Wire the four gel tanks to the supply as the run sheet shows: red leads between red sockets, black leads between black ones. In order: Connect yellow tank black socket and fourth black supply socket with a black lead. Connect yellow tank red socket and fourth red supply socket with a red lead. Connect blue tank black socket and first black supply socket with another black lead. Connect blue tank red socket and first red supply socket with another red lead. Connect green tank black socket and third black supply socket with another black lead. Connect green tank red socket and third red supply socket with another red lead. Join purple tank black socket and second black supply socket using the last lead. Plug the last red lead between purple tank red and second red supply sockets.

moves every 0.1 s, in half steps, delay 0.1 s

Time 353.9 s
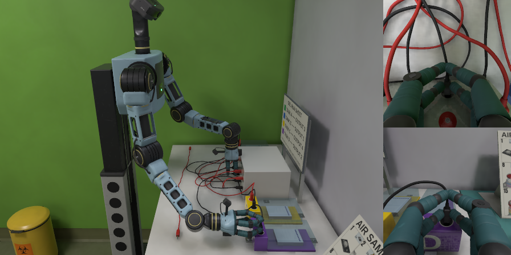C520 R556666461600503495496496400000t519497630i519506631m481510630r481488630e458618506 L548677573503600500507500600000t519502630i519493631m481490630r481511630e487612620

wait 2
Rt500531476i500456459m500457463 Lt500470477i500544460m500542464r500458465
Rt500522485i500465473m500465475r500535476 Lt500479485i500535473m500534476r500466477
Rt500502496i500489492m500487493r500514493 Lt500499496i500511492m500513493r500487494
Rt500487500i500509499m500505500r500496500 Lt500514500i500492499m500495500r500504500
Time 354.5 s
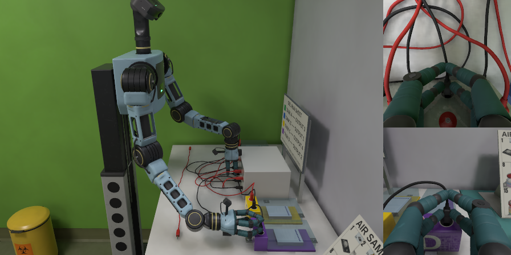C520 R556666461600503496496496400000t519497630i519506631m481510630r481488630e457618506 L548677573503600500507500600000t518503630i519493631m481489630r481512630e486612621

Rt500485501i500513500m500508501r500494501 Lt500515502i500488500m500492501r500506501
Rt500486502m500508501r500494501 L496500501t500514502m500492501r500506501
Rt500494501i500507501 Lt500505501i500493501
Rt500499500m500502500r500499500 Lm500498500r500502500
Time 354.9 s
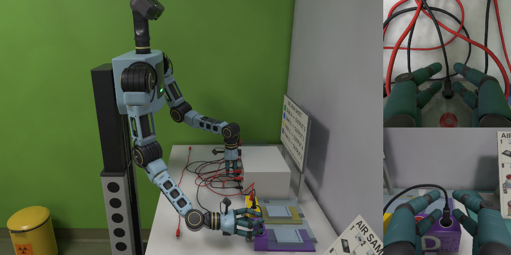C520 R556665461600503496496496400018t519482631i519516631m481517631r481483631e457618506 L547677573503600500507500600017t518518631i519484630m481483631r481517631e486612621

R494500501t500502500 L500496502r500500501
R473494502m500499500 L493478503t500499500m500501500r500499500e492502501
R449490505500498502500 L487458506e485506506
R426484508495494507500 L476436515500496500500
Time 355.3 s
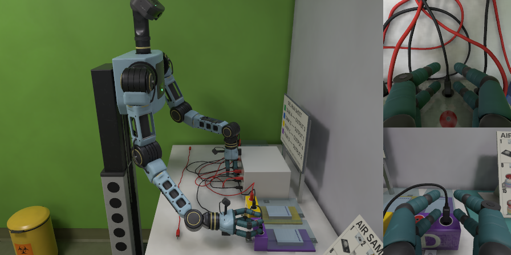C520 R555665461600503496496496400020t519482631i519518631m481518631r481482631e456618506 L547676573503600500507500600020t518518631i519482631m481481631r481518631e486613621

R416480510492488515500 L466424526498490498500
R415478514486480524500 L453426544498480498500
R421478517484476530500e392480479 L441434562498472498500
R430480522481472534500 L432454579498466498500
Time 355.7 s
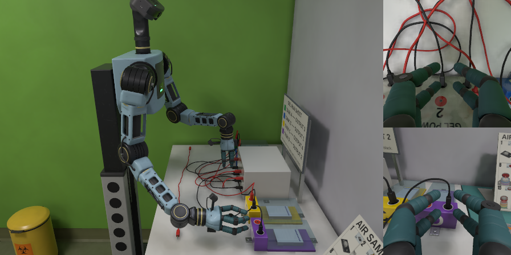C520 R542662462599513502503491400020t519482631i519518631m481518631r481482631e443617509 L542664577504600499501501600020t518518631i519482631m481482631r481518631e480615625

R438484524481470534500 L429472591499462496500
R446486525481470536500 L430488595499460496500
R452490524481468536500 L436496594496460497500
R457492520479468533500 L443500591496458497500
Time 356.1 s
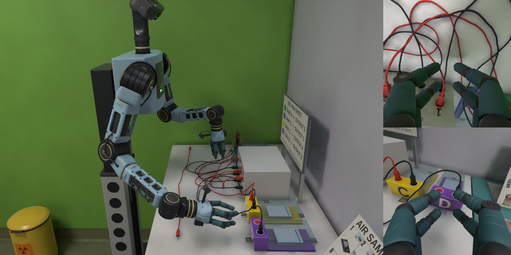C520 R533661466594530514519484403020t519482631i519518631m481518631r481482631e427613503 L532660589507600498483503599020t518518631i519482631m481482631r481518631e467617635

R459496518479468533500 L449502588496458499500
R461496517479468533500 L456502583498458500500
R461498517481468534500 L461502579498458500500
R463500517481466534500 L465500576498458500500e437486515
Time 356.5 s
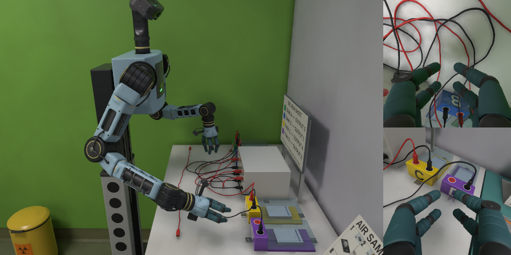C520 R525660469582551525541479411020t519482631i519518631m481518631r481482631e419607493 L523660605508600497459506591020t518518631i519482631m481482631r481518631e454615643

R463500517479466533500 L472500573498458502500
R461502517479466531500 L474500573498458502500
R463502517477466531500 L476502571500458502500
R461502517477464531500 L474502571500458502500
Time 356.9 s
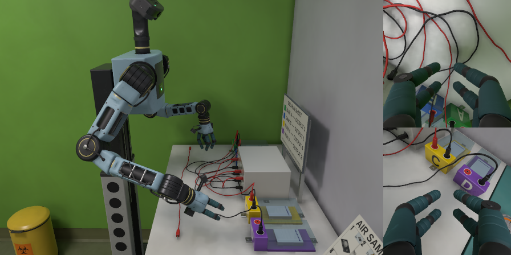C520 R519661472566568533560479423020t519482631i519518631m481518631r481482631e416602484 L519660616508600497439507579020t518518631i519482631m481482631r481518631e444613645

R461502517478464529500 L474504569499458504500
R459504516476464529500 L474504569499458504500
R459506516476464529500 L472506569499458504500
R457506516474464527500 L470508570499458504500
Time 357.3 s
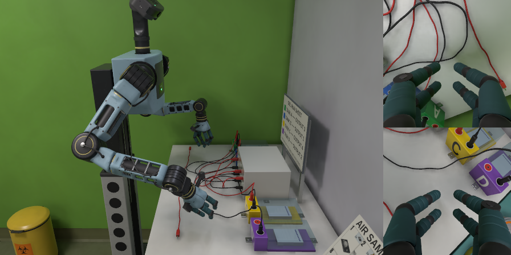C520 R513662475547582534577481439020t519482631i519518631m481518631r481482631e415598476 L515661627507600498422507562020t518518631i519482631m481482631r481518631e437611646

R453508518474464527500 L468510572499458504500
R451508519472466524500 L465512576501458506500
R449512519472466524500 L461516579501458506500
R445516518470466524500 L455520587501458506500
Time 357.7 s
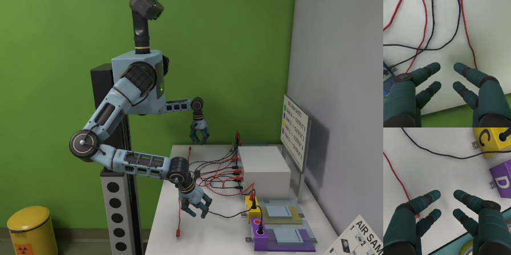C520 R505663478528592528590485458020t519482631i519518631m481518631r481482631e416594470 L510662639505600498410505543020t518518631i519482631m481482631r481518631e432609645

R443520520470466524500 L453526590501458504500
R441526520469466522500 L450534596501460504500e471488488
R439532520469466522500 L450540596501462504500
R445536518471470518500 L453544588501468504500
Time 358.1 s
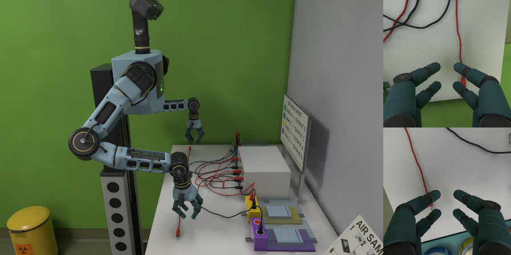C520 R495667480512598516597492478020t519482631i519518631m481518631r481482631e416591466 L503667653502600499402502521020t518518631i519482631m481482631r481518631e427607644

R451538517473474516500 L459542575503474505500
R460536514480480513500 L468536556504482503500
R468530512484486510500 L476528541
R479522507491492507500 L486518524502494500500
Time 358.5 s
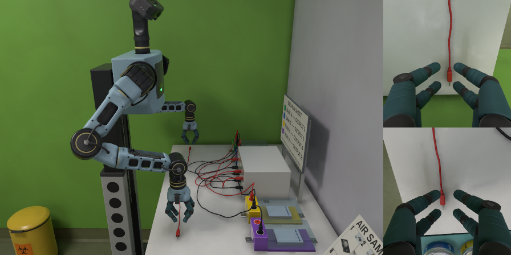C520 R487673483502600503600498492020t519482631i519518631m481518631r481482631e417590465 L497673665500600500400500507020t518518631i519482631m481482631r481518631e425606643

hold
hold
hold
hold
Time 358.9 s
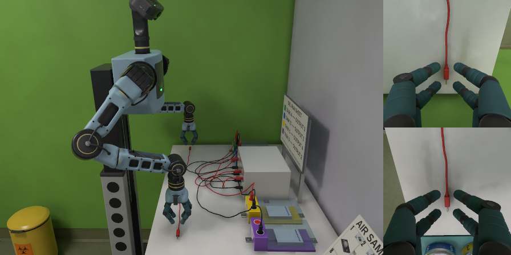C520 R485675483500600500600500495020t519482631i519518631m481518631r481482631e417591465 L496675667500600500400500505020t518518631i519482631m481482631r481518631e424605643

hold
hold
hold
R502500498 L502500500
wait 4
R500514502 L500514498
R499528504500498500500 L500528498
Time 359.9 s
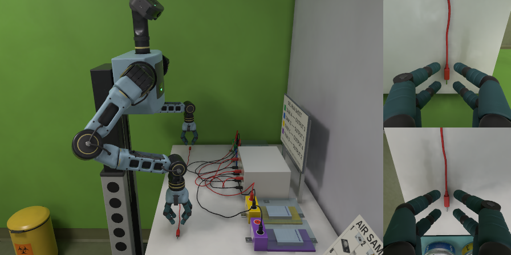C520 R486675483500600500600500495020t519482631i519518631m481518631r481482631e418591465 L496675667500600500400500505020t518518631i519482631m481482631r481518631e425605643

R499542504500496500500 L500542498500502500500
R499548504 L500550498
R499544504 L500546498
R499538504 L500538498
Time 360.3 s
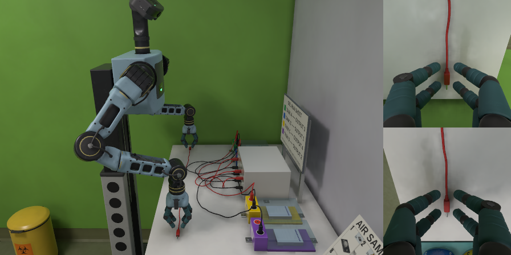C520 R486681483500600500600500496020t519482631i519518631m481518631r481482631e419593466 L496681667500600500400500506020t518518631i519482631m481482631r481518631e426606643

R500528502 L500528500
R500522500 L500522500
hold
hold
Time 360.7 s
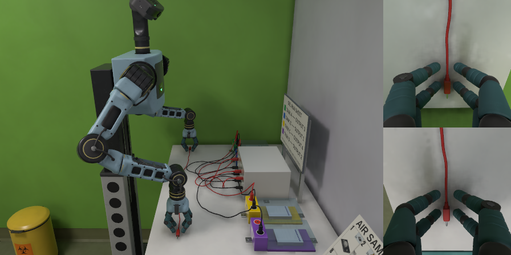C520 R486686484500600500600500496020t519482631i519518631m481518631r481482631e420596468 L496686667500600500400500506020t518518631i519482631m481482631r481518631e427607642

L500504500
Rt500505500i500496500m500495500r500505500 Lt500495500i500504500m500505500r500495500
hold
Rt500505500i500496500m500495500r500505500 Lm500505500r500495500
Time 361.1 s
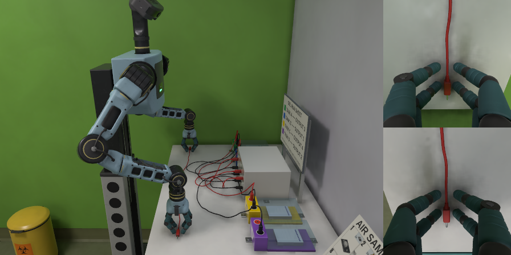C520 R486687484500600500600500497018t519483631i519517631m481517631r481483631e420596468 L496687666500600500400500506019t518517631i519482631m481483631r481517631e427607642

Rt500505500i500496500m500495500r500505500 Lt500495500i500504500m500505500r500495500
Rt500505500i500496500m500495500r500505500 Li500504500m500505500r500495500
Rt500505500i500496500m500499500r500500499 Lt500495500i500504500m500500499r500500499
Rt500505500i500496500r500500499 Lt500495500i500504500m500500499r500500499
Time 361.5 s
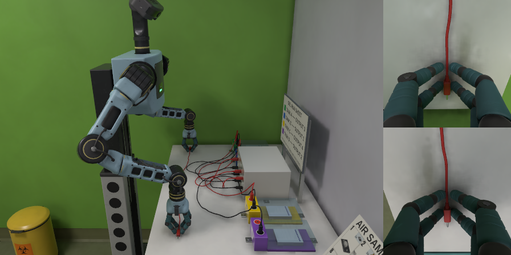C520 R486686484500600500600500496005t519491631i519512631m481513632r481487632e420596468 L496686666500600501400500506006t518510631i519488631m481487632r481513632e427607642

Rt500505500i500496500m500500499 Lt500495500i500504500
Rt500505500i500495500 Lt500496500i500504500
R500502502t500506500i500495500 Lt500495500i500504500
Ri500494499 Lt500495500i500505500m500499500
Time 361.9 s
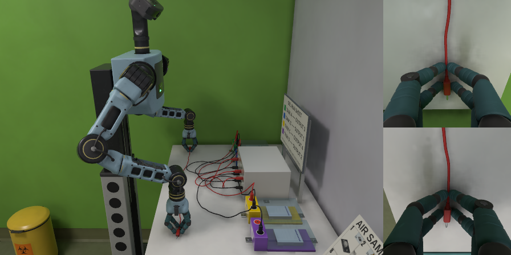C520 R485686484500600500600500497000t518495632i519510632m481514631r481486631e420596468 L496686666500600500400500506000t518507631i519490631m481486631r481514631e427607642

Rt500503498i500496498m500498499 Lt500494499
Rt500516491i500476488m500478491r500521491 L502506500500500500500t500497499i500503499m500501500r500499500
Rt500527481i500460471m500463476r500537476 Lt500484492i500522488m500521491r500480491
Rt500534473i500453458m500455463r500544463 Lt500473482i500538472m500537476r500464476
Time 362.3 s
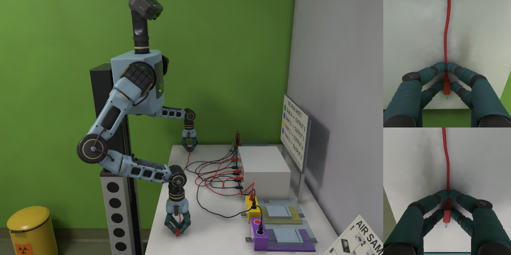C520 R485686484500600500600500497000t518495632i519509632m481512631r481488630e420596468 L496686666500600500400500506000t518506632i519490632m481486631r481513631e427607643

Rm500456463 Lt500466473i500546458m500544463r500456463
L502504500m500543464r500457464
R502492502t500532475i500457460 L500496500
R502482502 L500484498t500468475i500544460
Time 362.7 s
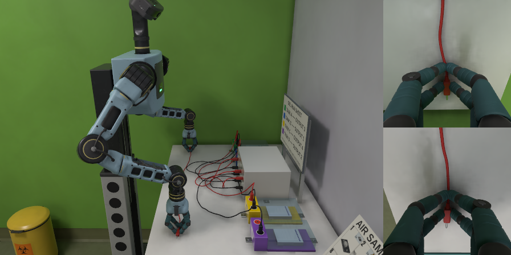C520 R485687484500600500600500496000t518498631i519507631m481511630r481489630e420596468 L496686666500600500400500506000t518504631i519492631m481489630r481511630e427607643

R501464506 L501466494
R499452508 L501452492
R498444512 L500444488
R500446514 L500446486
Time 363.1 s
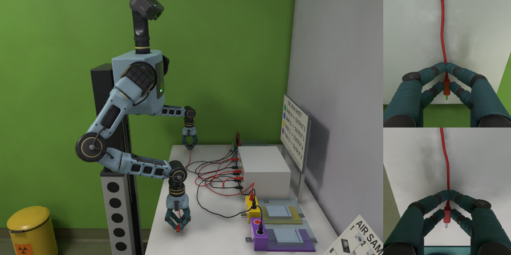C520 R486681485500600500600500496000t518498631i519507631m481511630r481489630e419594467 L496681666500600500400500506000t518503630i519492631m481489630r481511630e426607642

R501460510 L499460490
hold
L500492498
hold
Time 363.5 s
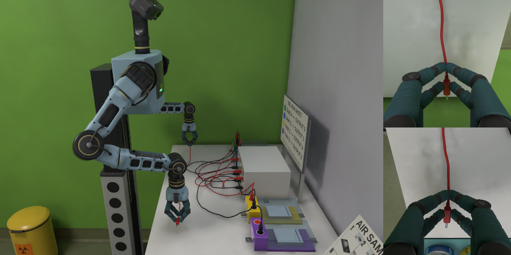C520 R486675486500600500600500496000t518498631i519507631m481511630r481489630e418592466 L496675664500600500400500506000t518503630i519492631m481489630r481511630e424605642

hold
R516484498503504492500 L506488485498506500500
R533466497508510487500 L515474468496514499500
R551452493513516478500 L526460447494522499500
R562448491518520472500 L534454434492528499500
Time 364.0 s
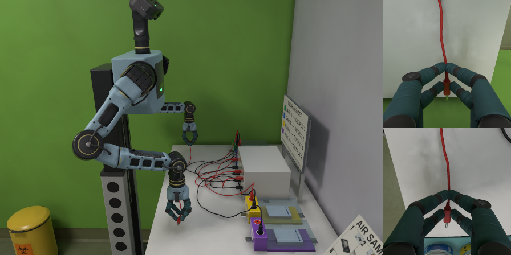C520 R488673486503600502600497495000t518498631i519507631m481511630r481489630e417592466 L497674662500600499400500509000t518503630i519492631m481489630r481511630e424605643

R570452490521522469500 L539454423492534497500e516508504
R572458490523524465500 L542456419490538497500
R570468490525524463500 L540464419491542495500
R566476489525526463500 L539470421491542495500
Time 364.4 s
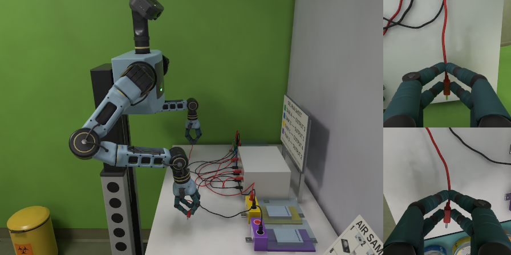C520 R498665485519598511597483482000t518498631i519507631m481511630r481489630e416591467 L502666651501600496403502526000t518503630i519492631m481489630r481511630e426606644

R560482490525526463500 L539476425491542495500
R556486490525526463500 L536482430493542495500
R552488491527526463500 L536486432493542495500
R550488489527526463500 L533488436495542493500
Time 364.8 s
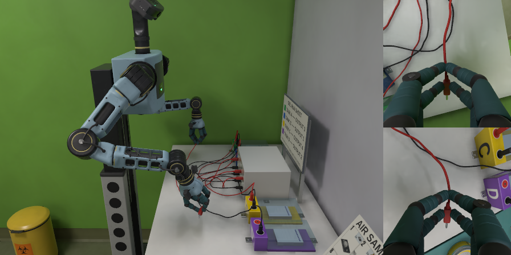C520 R508662484537591519590470468000t518498631i519507631m481511630r481489630e413592471 L508662640502600491411506545000t518503630i519492631m481489630r481511630e431608646

R548488491529526464500 L531490438495542493500
R546488490529528464500 L529492437495544493500
R546488490529528464500 L529494437497544493500
R544488490529528466500 L527496437499544494500
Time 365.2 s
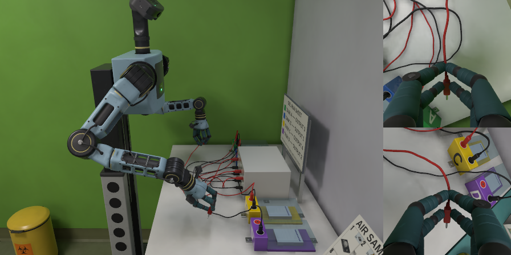C520 R517660482559576526575459448000t518498631i519507631m481511630r481489630e412594475 L513660628503599488426510566000t518503630i519492631m481489630r481511630e436610648

R544490490529526466500 L527496437501542494500e543514498
R544490490531526468500 L527498435501542494500
R546490490531528468500 L528498433503542494500
R546488490531528468500 L528500431505542495500
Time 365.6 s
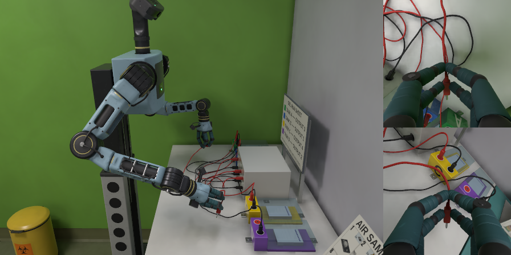C520 R524658481574561528561457433000t518498631i519507631m481511630r481489630e413598478 L517660619503599488442512580000t518503630i519492631m481489630r481511630e443612648

R548488491533528468500 L528500427505542495500
R548488491532528470500 L527500425507542495500
R549486493532528470500 L528498417509542495500t500469476
R553486493532530472500 L529496409508542497500
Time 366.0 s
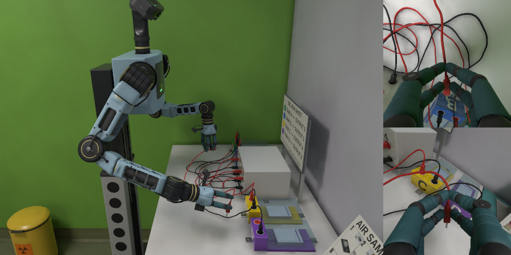C520 R532656479587542524542461418000t518498630i519507631m481511630r481489630e417604487 L522660608503599490462511592000t518503630i519492631m481489630r481511630e453614646

R557490494532530472500 L528494399510542497500
R562494493532530472500 L529492393510540499500
R564502493532530472500 L536498390510538499500i500545459e579506424
R566508493532530474500 L545506393508536499500
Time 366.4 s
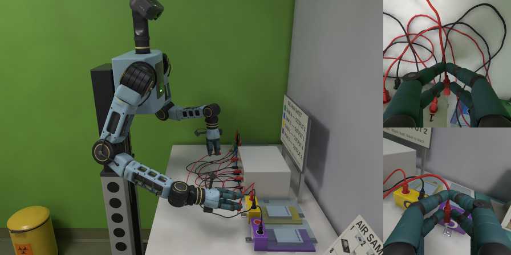C520 R542653477596522514520473406000t518498630i519507631m481511630r481489630e425612499 L527659591503600496487505599000t518503630i519492631m481489630r481511630e465616639

R561516497530528476500 L551520412506528499500
R555518498525526479500 L553530437504518499500
R546520501518520484500 L546532462502510500500
R538518501511514491500 L535528481
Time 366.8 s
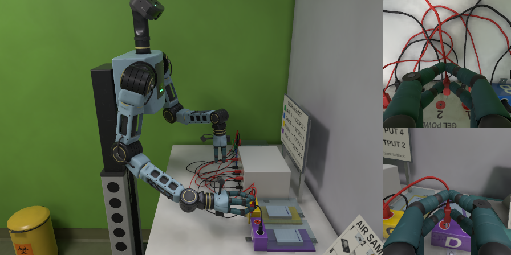C520 R552655475600507502502488401000t518498630i519507631m481511630r481489630e439616510 L535662576503600500504500600000t518503630i519492631m481489630r481511630e477616628

R526514502 L521518495
hold
hold
R498500500500500500500
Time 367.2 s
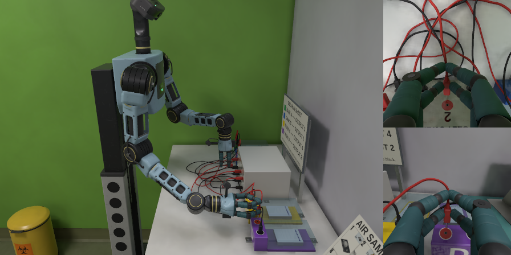C520 R558658475600503496496493400000t518498630i519507631m481511630r481489630e447617513 L539665574502600501506499600000t518503630i519492631m481489630r481511630e481614624

hold
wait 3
R498498502
R496498501 L496498501
hold
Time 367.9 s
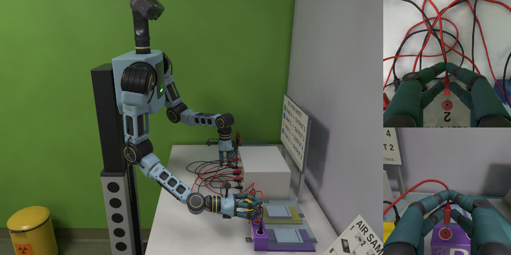C520 R558658475600503496496493400000t518498630i519507631m481511630r481489630e447617513 L540665574502600500506500600000t518503630i519492631m481489630r481511630e481614625

hold
R498498502
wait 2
R498506502 L506500501
R498512502 L514498500
R498516502 L518498501
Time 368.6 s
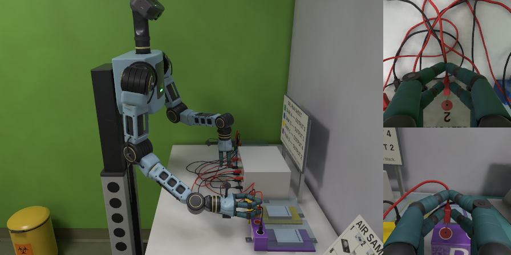C520 R558658475600503496496493400000t518498630i519507631m481511630r481489630e447617513 L539665574502600500506500600000t518503630i519492631m481489630r481511630e481614625

R500516502 L518498501
R500516502 L516500500
R498514502 L514498500
R496514501 L512498500
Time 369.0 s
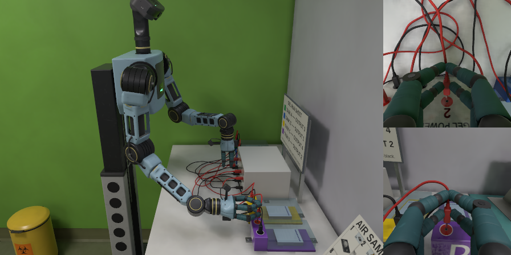C520 R558661475600503496496493400000t518498630i519507631m481511630r481489630e449618513 L543665574502600500506500600000t518503630i519492631m481489630r481511630e483614624

R496512501 L510498499
L506498501
hold
hold
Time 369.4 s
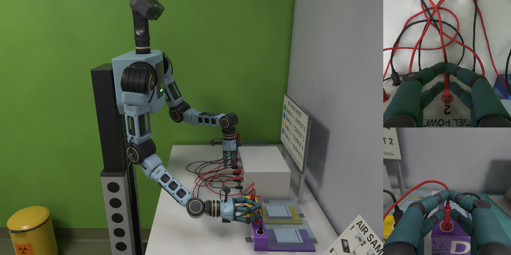C520 R557663476600503496496493400000t518498630i519507631m481511630r481489630e450618513 L544665574502600500506500600000t518503630i519492631m481489630r481511630e484613623

hold
R496508499 L510498499
R494516499 L516498500
R494524499 L524498499
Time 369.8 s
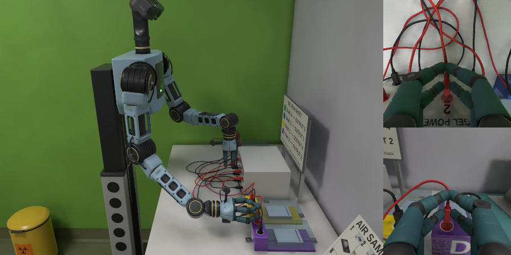C520 R557663476600503496496493400000t518498630i519507631m481511630r481489630e450618513 L545665574502600500506500600000t518503630i519492631m481489630r481511630e485613623

R496526499 L528498500
R498528502 L528498500
R498530500 L531498498
L529500498
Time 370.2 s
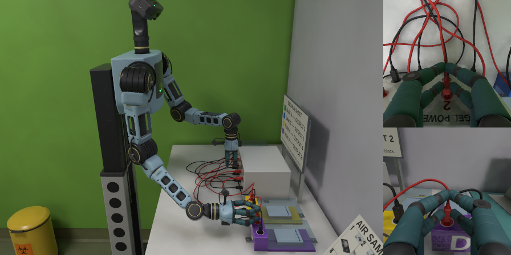C520 R557665476600502496496493400000t518498630i519507631m481511630r481489630e453618512 L547665574502600500506500600000t518503630i519492631m481489630r481511630e487612622

R498522500501500504500 L522500499
hold
hold
hold
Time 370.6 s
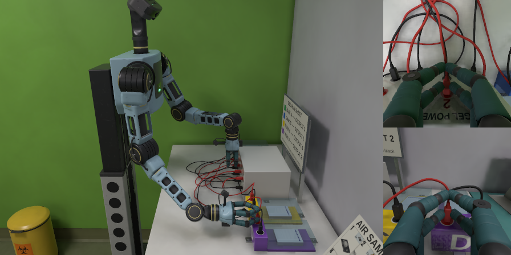C520 R557666475600501496496493400000t518498630i519507631m481511631r481489630e454618511 L548665574502600500506500600000t518503630i519492631m481489630r481510630e488611621

R500506500 L506498499
R500494500 L494498499
R500492502 L492498499
hold
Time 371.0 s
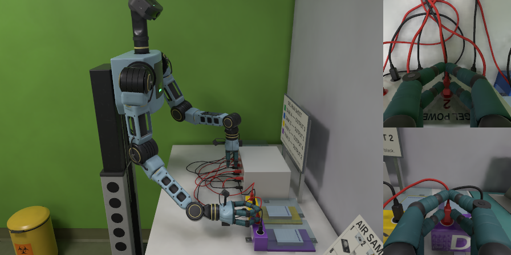C520 R557666475600503496496493400000t518498630i519507631m481511630r481489630e453618512 L548665574502600500506500600000t518503630i519492631m481489630r481511630e488612621

hold
hold
hold
Rt500531476r500542464 L496498501i500544460m500542465r500458465
Rt500522484i500466473m500465475r500534476 Lt500478485i500536473m500534477r500466477
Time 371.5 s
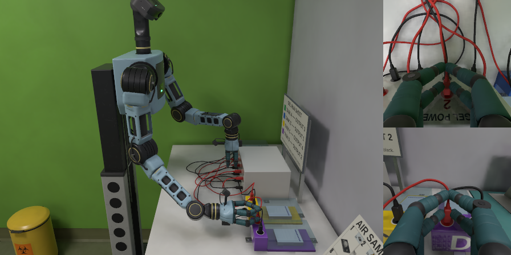C520 R557666475600503496496493400000t518498630i519507631m481511630r481489630e451618513 L547665573502600500506499600000t518503630i519492631m481489630r481511630e487612622

Rt500502496i500489492m500486493r500513493 Lt500498496i500513492m500513494r500487494
Rt500486500i500509499m500504500r500495500 Lt500513500i500493499m500496500r500505500
Rt500484501i500512501m500507501r500493501 Lt500514501i500490500m500493501r500507501
Rt500486502i500514502m500507501r500493501 Lt500514502i500488501m500493501r500507501
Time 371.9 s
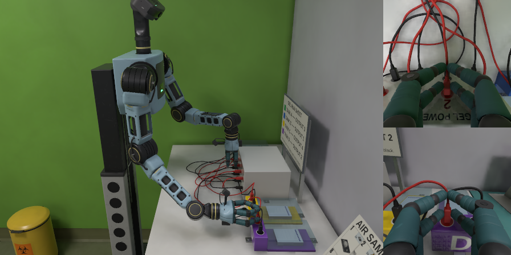C520 R557666475600503496496493400000t518493629i519507629m481513631r481488630e451618513 L547665573503600500506500600000t519507629i519492630m481487630r481513630e486612622

Rt500495501i500508502 Lt500506501i500493501
R498500500i500502500m500501500r500498500 Lt500501500i500498500m500499500r500502500
R496500499 L498496500
R478496501i500499500 L492478501r500499500
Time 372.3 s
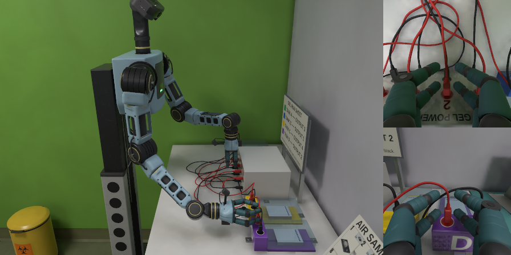C520 R557665476600503496496493400022t518481631i519519631m481519631r481481631e451618513 L547665574503600500506500600022t519519631i519481631m481481631r481519631e486612622

R455490502 L481454503498500498500t500499500
R431482504 L464434513497502493500
R417472504 L448426523492506485500
R413454504e412480522 L427440544489508476500
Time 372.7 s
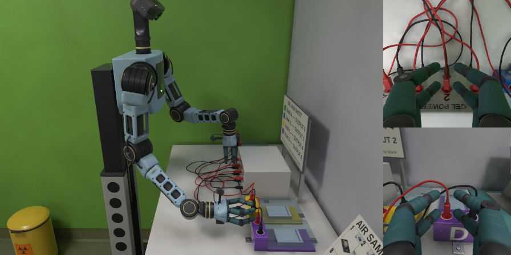C520 R550664476600504496496494400020t518482631i519518631m481519631r481481631e446617514 L544658574505600499506501600020t519518631i519482631m481482631r481518631e485613624

R417434504e404474519 L412456564488510468500
R421418505e394466507 L417462587494504469500
R423412505e396460506 L433458602502498472500
R427418504e405456501 L446452597507492481500
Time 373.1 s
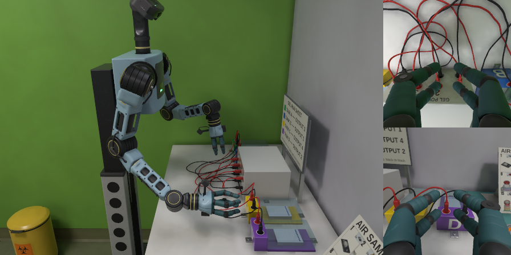C520 R537654476600504496496493400020t518482631i519518631m481518631r481481631e431613518 L532650584520598493510505599020t519518631i519482631m481482631r481518631e471615639

R433432503e416456496 L454452584510492489500
R447450503e436462497 L461458563509494495500
R459466502e456472500 L470468544507496497500
R475480503 L482480526
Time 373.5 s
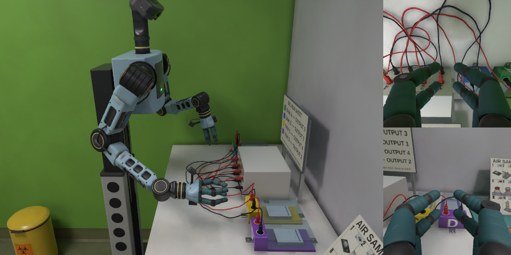C520 R526643477600504496496493400020t518482631i519518631m481518631r481481631e417607517 L525643597527596498507501600020t519518631i519482631m481482631r481518631e461612651

L490490513
hold
R498498500
hold
